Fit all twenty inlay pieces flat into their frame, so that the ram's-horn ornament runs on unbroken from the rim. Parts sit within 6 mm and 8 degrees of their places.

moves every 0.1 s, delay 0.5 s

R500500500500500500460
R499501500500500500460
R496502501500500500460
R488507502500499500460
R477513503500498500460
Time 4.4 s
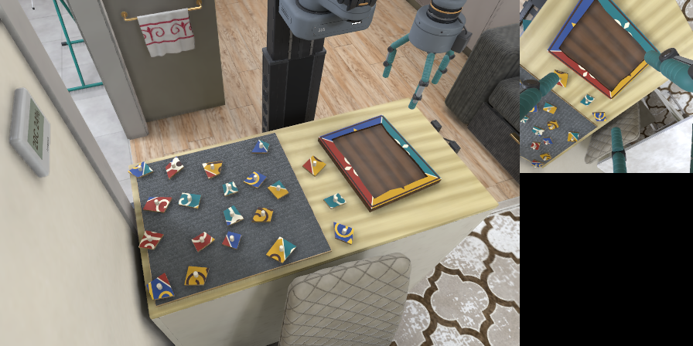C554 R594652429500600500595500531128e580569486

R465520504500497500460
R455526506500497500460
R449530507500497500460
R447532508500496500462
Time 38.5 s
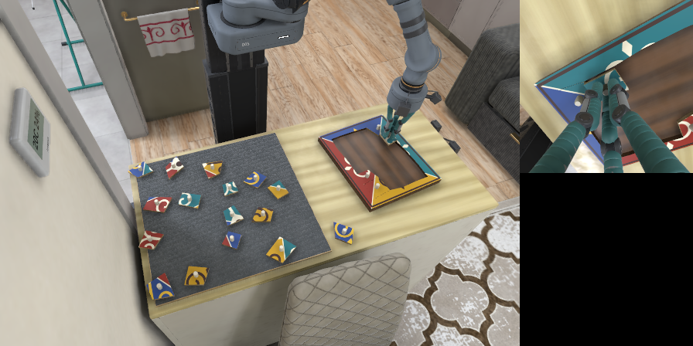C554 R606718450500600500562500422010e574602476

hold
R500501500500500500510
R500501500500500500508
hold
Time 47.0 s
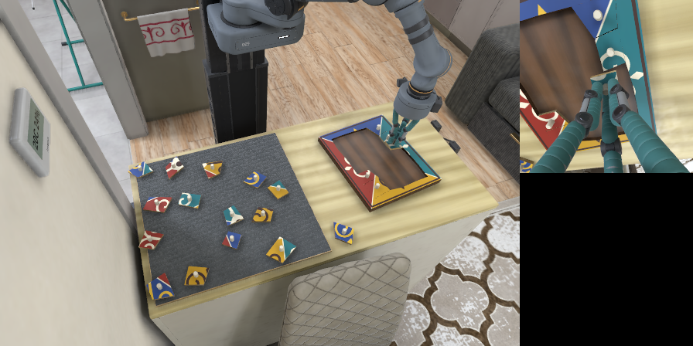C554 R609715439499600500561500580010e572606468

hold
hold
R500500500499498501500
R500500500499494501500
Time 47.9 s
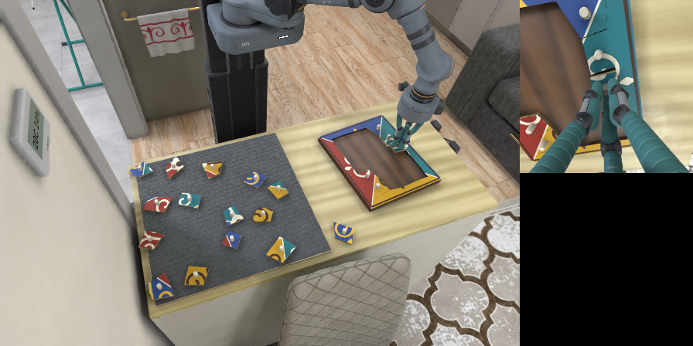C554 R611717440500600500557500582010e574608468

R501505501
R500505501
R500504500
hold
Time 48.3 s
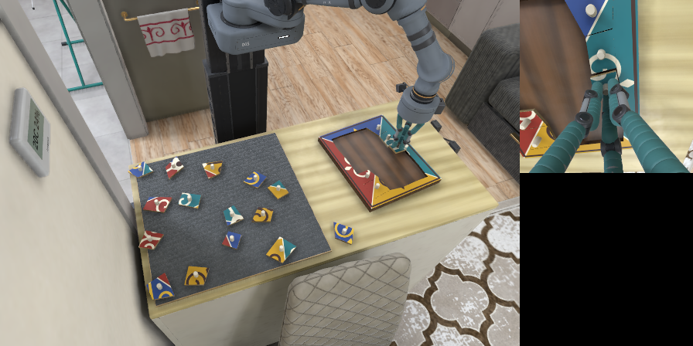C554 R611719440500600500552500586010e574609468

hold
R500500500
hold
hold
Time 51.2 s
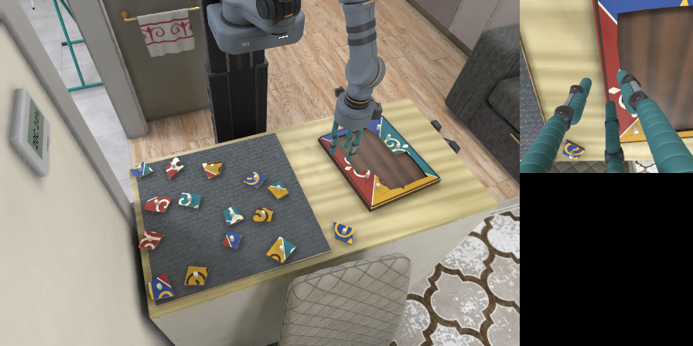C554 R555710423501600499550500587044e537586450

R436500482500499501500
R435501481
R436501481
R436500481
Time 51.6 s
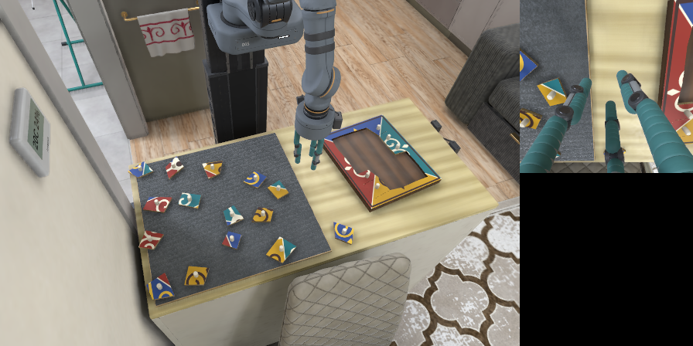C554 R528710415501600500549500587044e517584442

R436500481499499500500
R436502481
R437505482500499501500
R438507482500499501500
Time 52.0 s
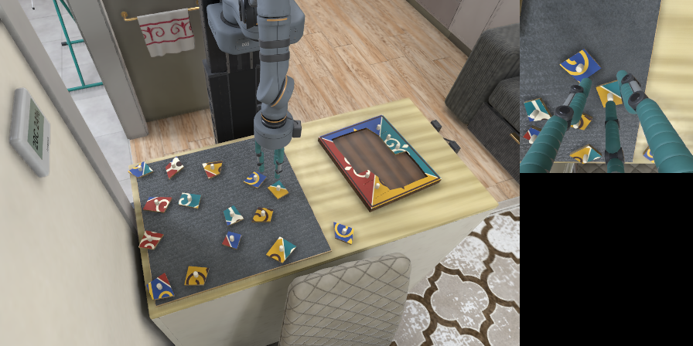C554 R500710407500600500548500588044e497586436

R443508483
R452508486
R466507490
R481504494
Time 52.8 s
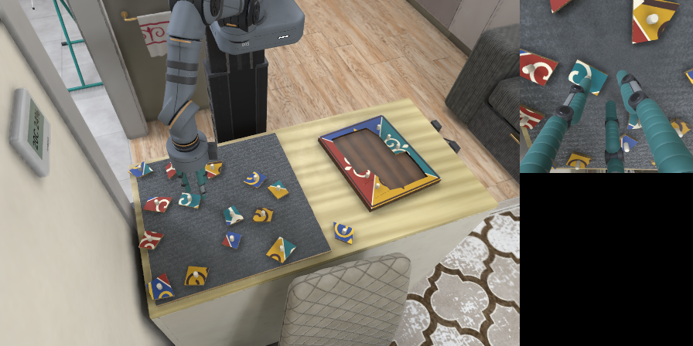C554 R450714393500600501546499589044e462598430

R500504500500499500492
R500508499500499500482
R500512499
R500514499500500500476
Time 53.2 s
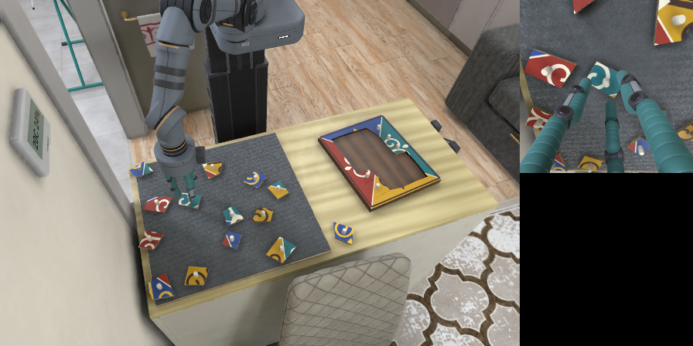C554 R446715391500600500546500589044e461598430

R500512500
R500508500
hold
hold
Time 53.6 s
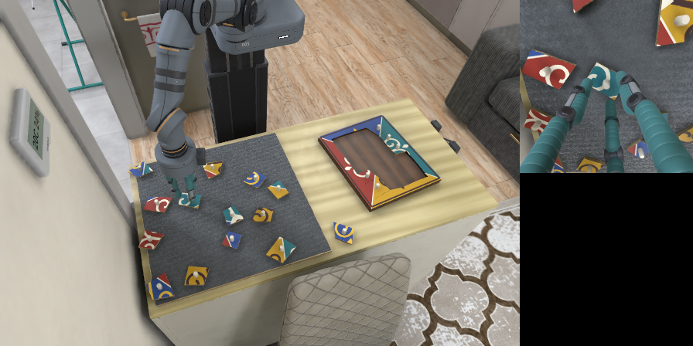C554 R446718391500600500545500589033e460601429

R500500500500500500483
hold
hold
hold
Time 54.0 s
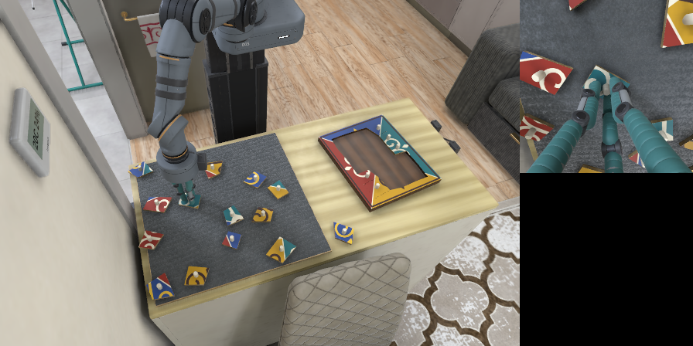C554 R446722391500600500545500589017e460603427

hold
hold
R500497500
R501494500
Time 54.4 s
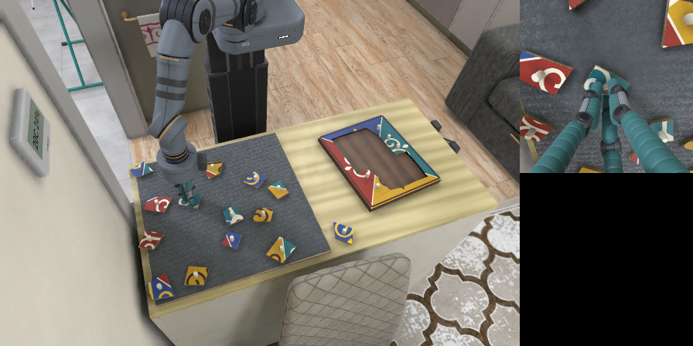C554 R446722391500600500545500589011e460603427

R502487500
R504481501500501500500
R513477503500502500500
R525478506500504500500
R541482508500507500500
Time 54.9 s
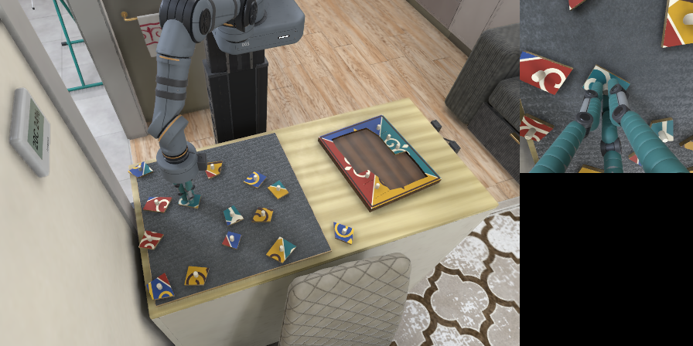C554 R446721391500600500545500589010e460602428

R553487511501509500500
R561494513501510500500
R563498514501511500500
R564500514500511500500
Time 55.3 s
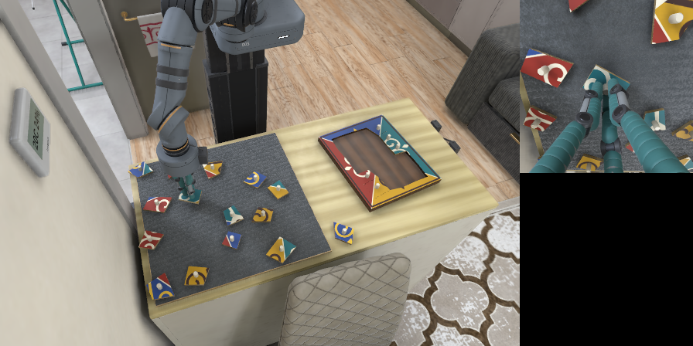C554 R450713392500600499547501588010e465595431

R565500514500511500500e550494508
R565500514500511499500e550497509
R565500514501511499500e547498509
R564500514501510500500
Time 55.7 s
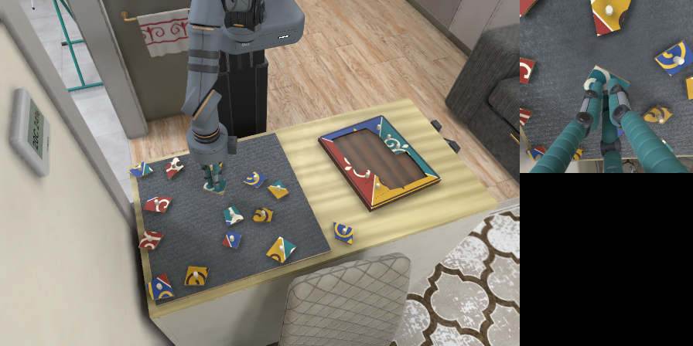C554 R473708397499600500559501581010e483588434

R564500514500510500500
R565500513500511499500
R565500514500511499500
R564500514500511500500
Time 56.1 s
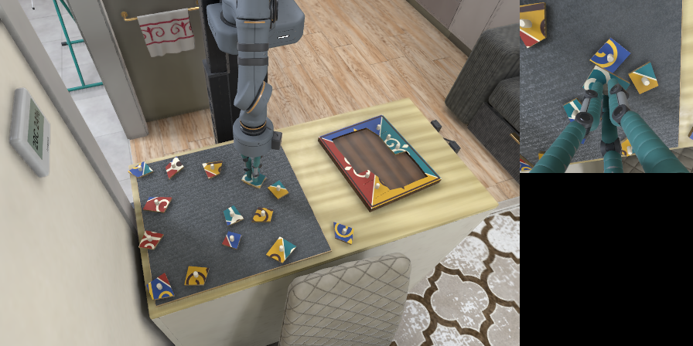C554 R501708403500600499571501570010e504586438

R564500514500511500500
R565500513500511499500
R565500513500511499500
R565500514499511499500
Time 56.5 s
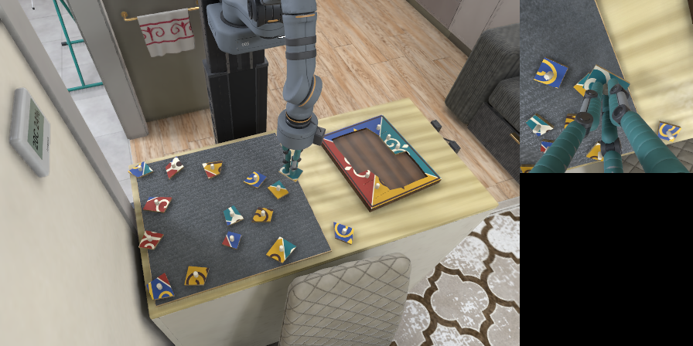C554 R529708409499600500582501558010e524587443

R565500514499510499500
R564500514500510499500
R564501514500511499500
R563504513500511499500
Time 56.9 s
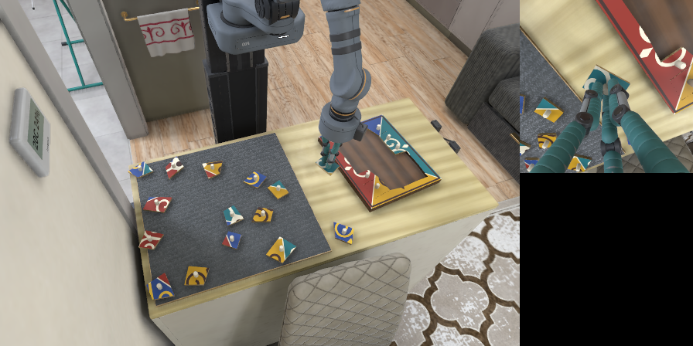C554 R556708415499600500590501544010e542590450

R562507513499510500500
R556512511499509499500
R548515509499508499500
R532515505500505498500
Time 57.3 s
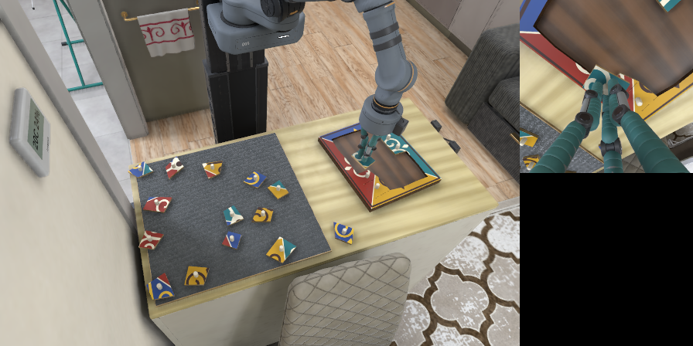C554 R584708421499600500596501529010e558598457

R518513502500503498500
R508509499
R502505499
hold
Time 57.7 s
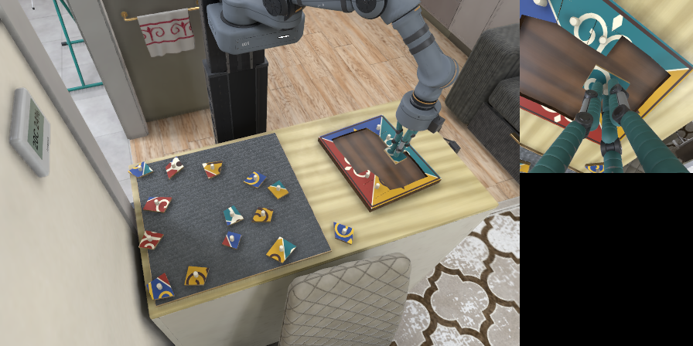C554 R609712427498600500599502514010e572614462

hold
R500499499
hold
R500500499499500501500
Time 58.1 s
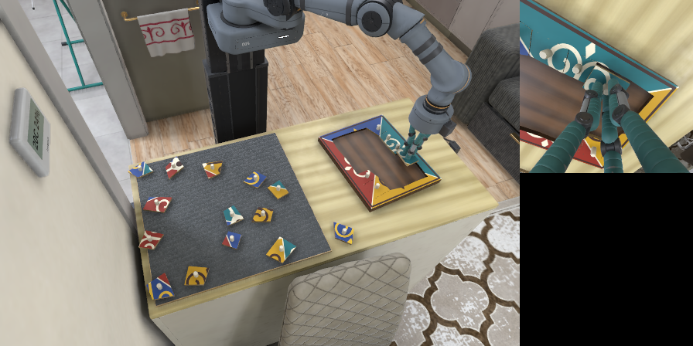C554 R616717428500600500599500510010e574621462

R500502500
R500503501
R500505500
R500506500
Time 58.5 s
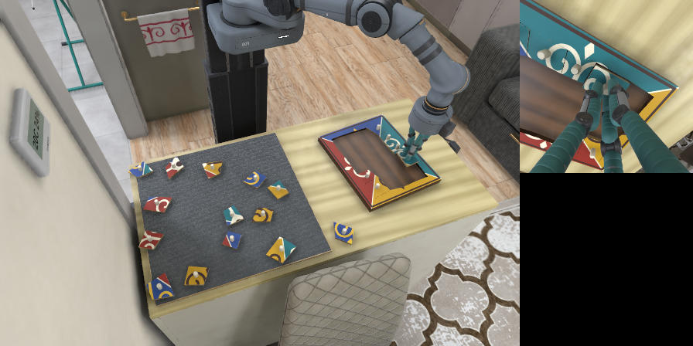C554 R616717428500600500599500510010e574621462

R500506500
R500505500
R501504500
hold
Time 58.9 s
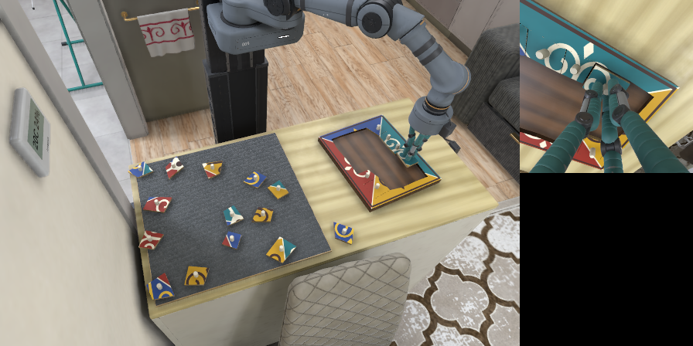C554 R616718428499600499599501510010e574622463

hold
R500501500
hold
R500501500500500500510
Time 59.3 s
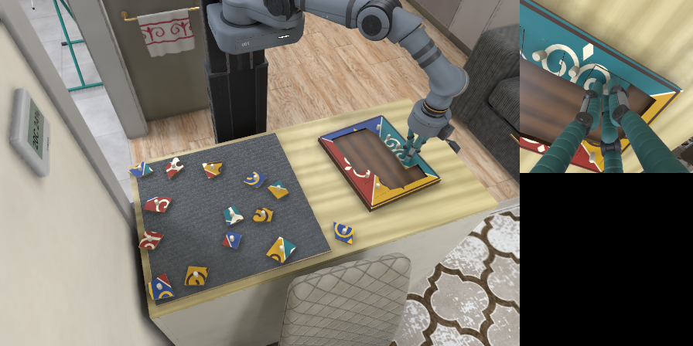C554 R616721428499600500599501510010e575624462

R500501500500500500508
hold
hold
R500498500500500500506
R500496500
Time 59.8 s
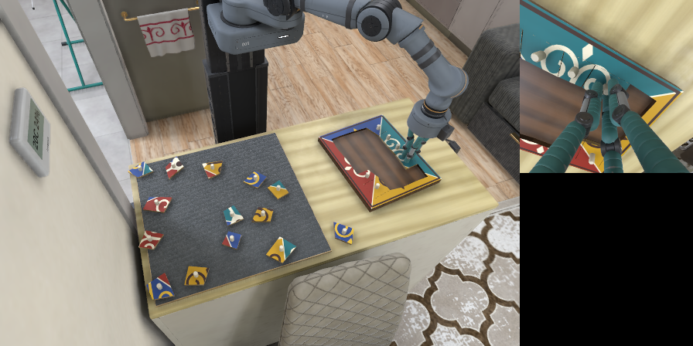C554 R616721428499600500599501510011e575624462

R499492500500499500511
R498487499
R492483497500498500516
R483481493500495500500
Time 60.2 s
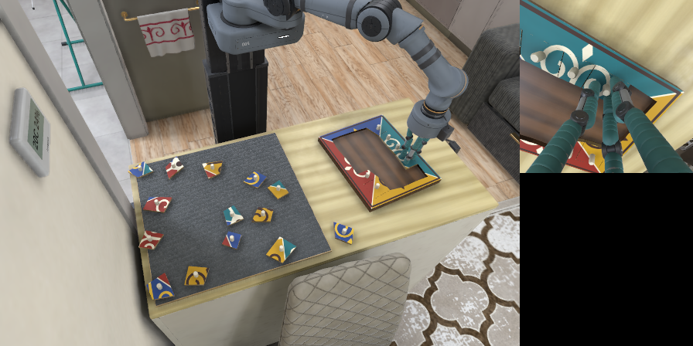C554 R616721428499600500599501510019e575624462

R469483487500491500500
R456487481500487500500
R447492477500484500500
R442497475501482501500
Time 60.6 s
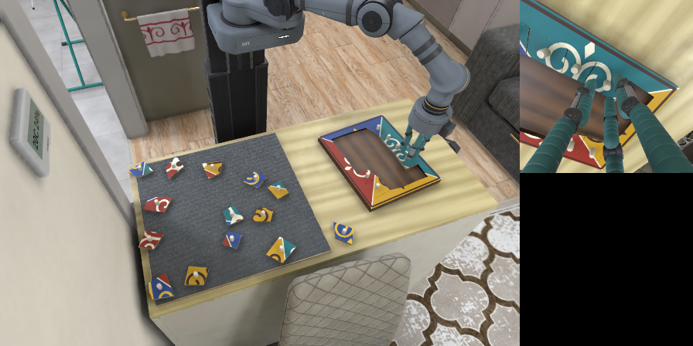C554 R615716428500600499599501512033e573618462

R439500475501481501500
R440500475501481500500
R440500475500482500500
R440500474500482501500
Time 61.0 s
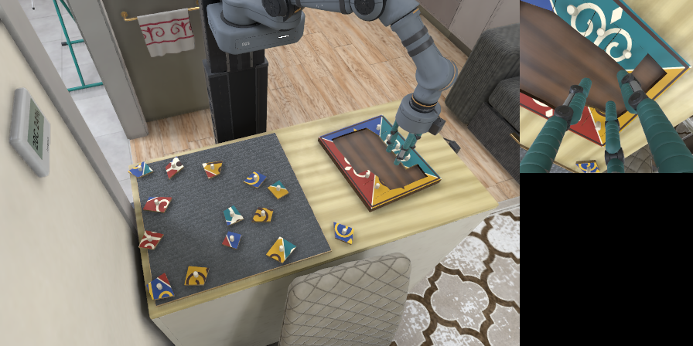C554 R598710420500600499595500530045e563605457

R440500474500481501500
R441500475500481501500
R440500475500481501500
R440500474500481500500
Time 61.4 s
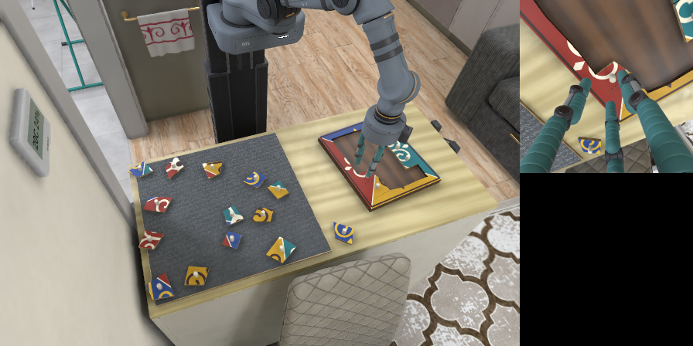C554 R572710409501600499584500555045e547598447

R440501475501482500500
R440503474500482500500
R442505474500482500500
R443507475500482501500
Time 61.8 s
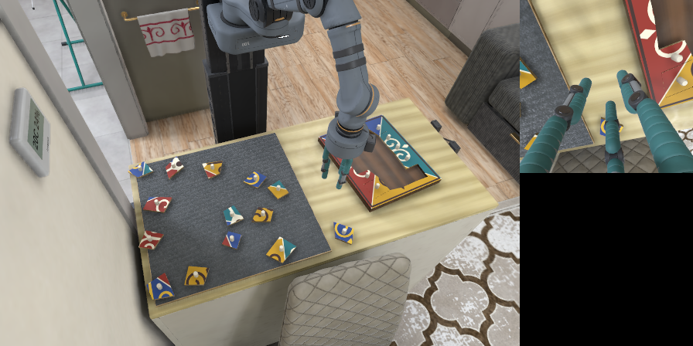C554 R546710398500600499565501576045e530595438

R448508478500483501500
R457508482499486500500
R471506487499490500500
R485503493
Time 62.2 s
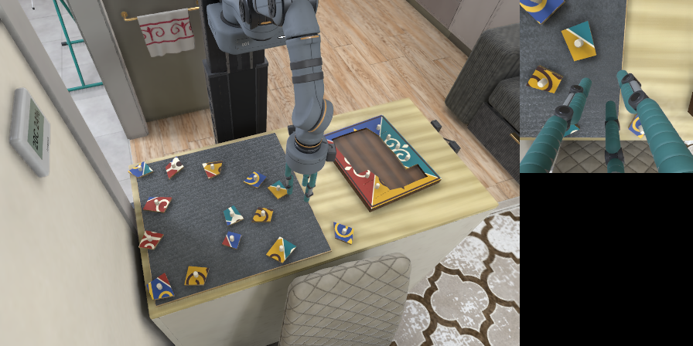C554 R521711387501600500542500591045e512598430

R494501497500498501500
hold
hold
hold
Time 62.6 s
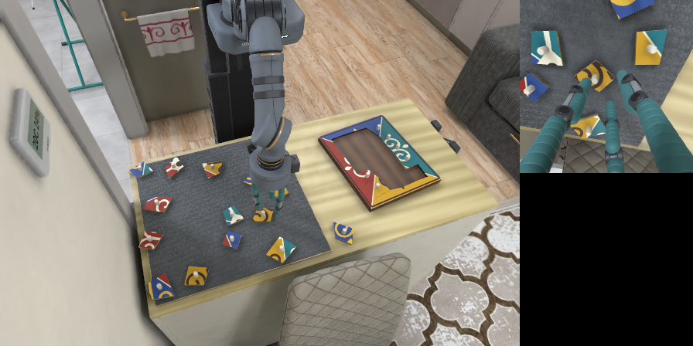C554 R502714379501600500523500597045e499603424

R500504500500500500491
R500509500500500500481
R500513500
R500515500499500500476
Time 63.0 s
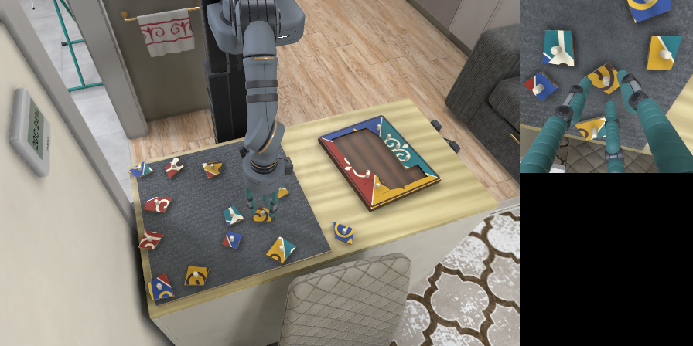C554 R500714378500600500521500598045e498604424

R500512500
R500508500
hold
hold
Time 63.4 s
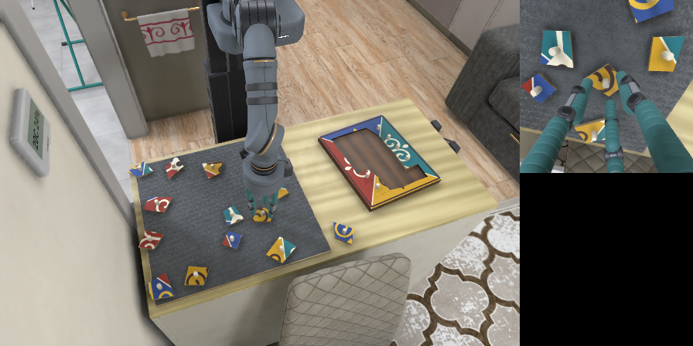C554 R500718378500600500521500598033e498606423

hold
R500500500500500500483
hold
hold
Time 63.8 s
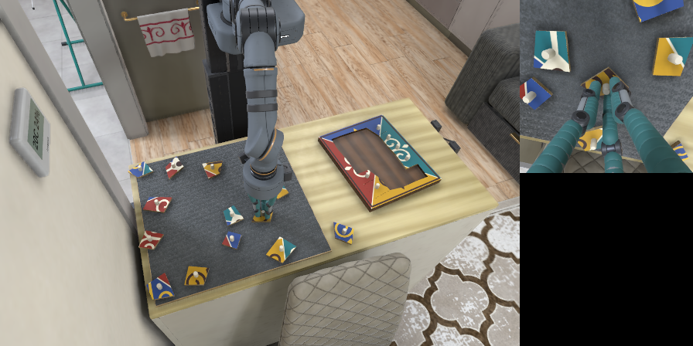C554 R500722378500600500521500598017e498608422

hold
hold
hold
hold
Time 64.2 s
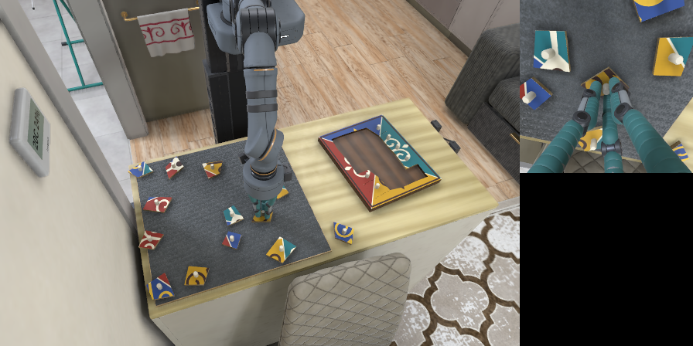C554 R501721378500600499521501598011e498608422

hold
R500497500
R500494500
R501487501
R504481502500502500500
R513478504501505500500
R524478507501508500500
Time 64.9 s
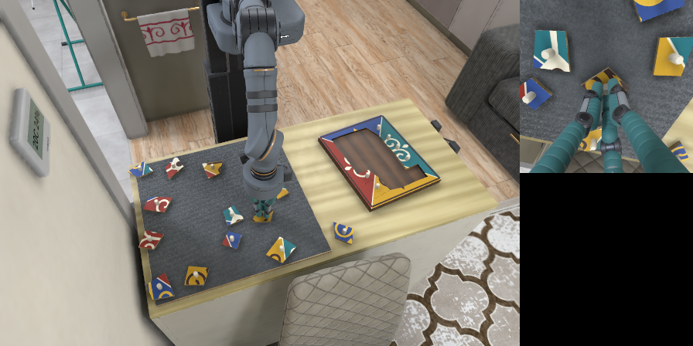C554 R500721378500600499521501598010e498608422

R540482511501512501500
R553488515500516501500e540491513
R561494517500518500500e545495515
R563498518500520500500
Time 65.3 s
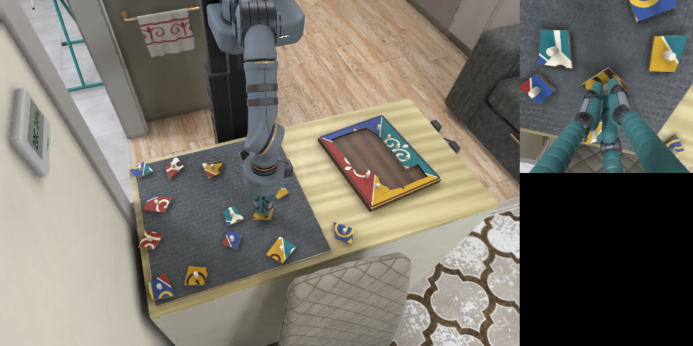C554 R502715379500600499523501597010e499602425

R562500518500520500500
R563500517500520500500
R563500517500520499500
R564500518500520499500
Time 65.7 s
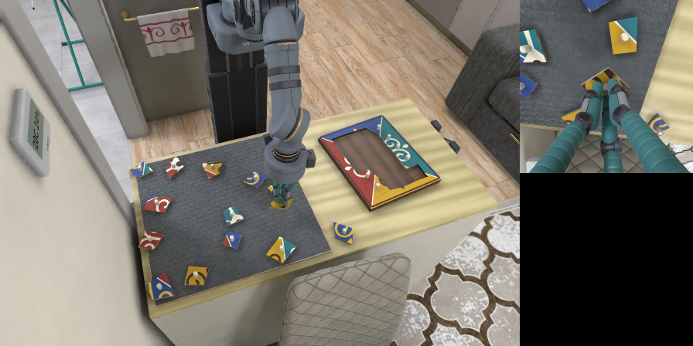C554 R520708384500600500542501591010e514598431

R563500518500520499500
R562501518500520500500
R563504518500520500500
R562508517500519499500
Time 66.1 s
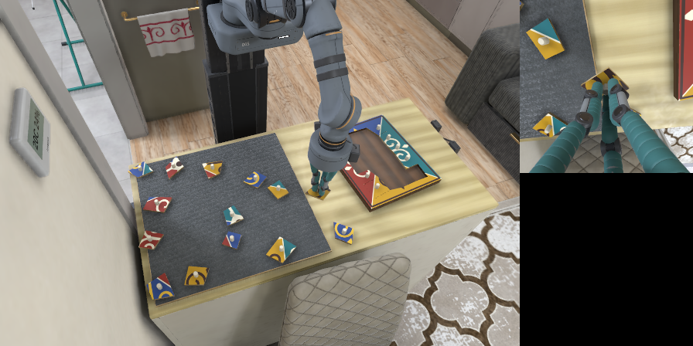C554 R547708391499600500566501575010e533600437

R555512515499517499500
R545515512499515499500
R530515507500510499500
R517514504500505499500
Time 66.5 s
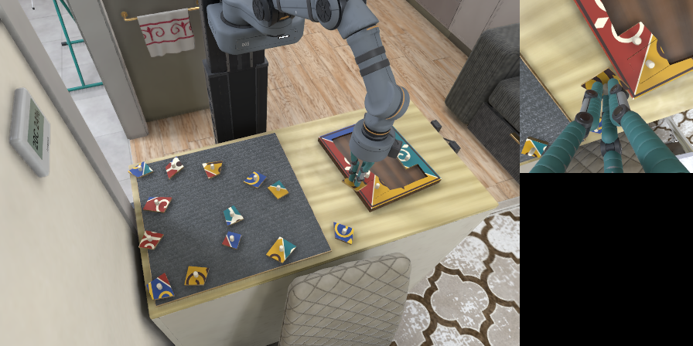C554 R574708399499600500586501552010e550607443

R507509500
R503505499
hold
R500500500500500500500
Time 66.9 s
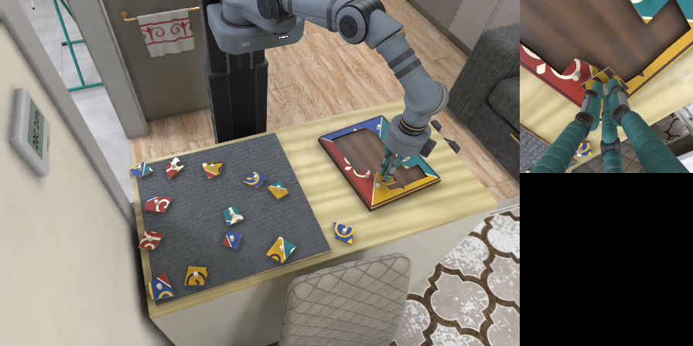C554 R596714406499600500595501530010e561621448

hold
hold
hold
R500502500500501500500
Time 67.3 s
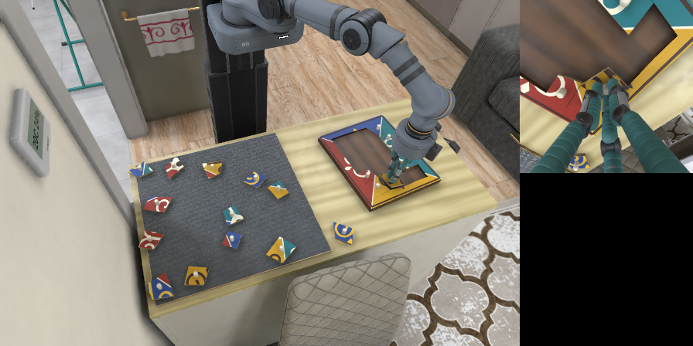C554 R599717406500600500596500527010e562625448

R500504500
R500505499
R500505499
R499506499
R500506499
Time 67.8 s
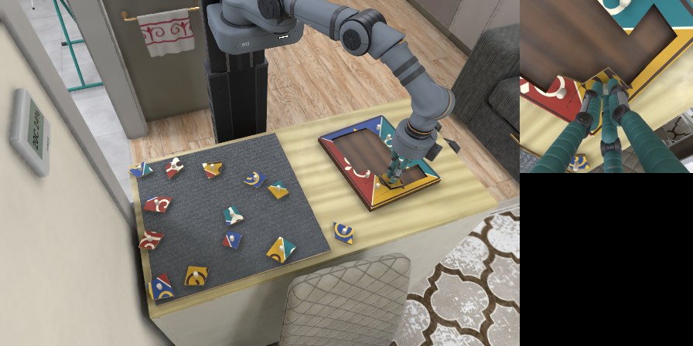C554 R599718406500600500597500526010e562625448

R500504499
R500502500
hold
hold
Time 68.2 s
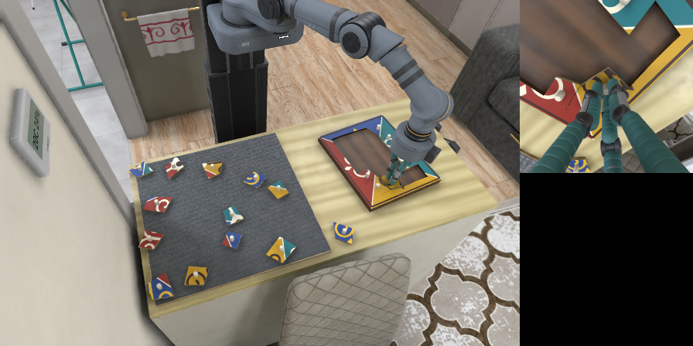C554 R599720406500600500597500526010e562627448

R500501500500500500510
R500501500500500500508
hold
hold
R500500500500500500506
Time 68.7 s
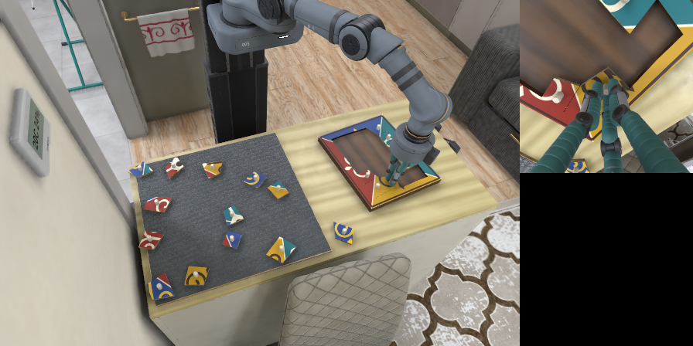C554 R599721406500600500597500526010e562628448

R500497500
R500494500500500500510
R499488499
R496484497500498500516
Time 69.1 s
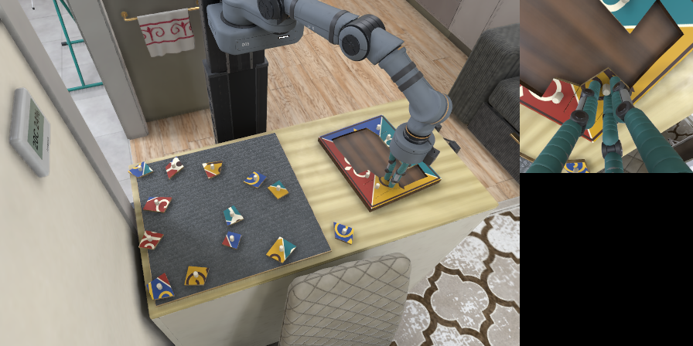C554 R599721406500600500597500526018e562628448

R489481490499492500500
R481481482498486499500
R469486470497478498500
R460492461496471498500
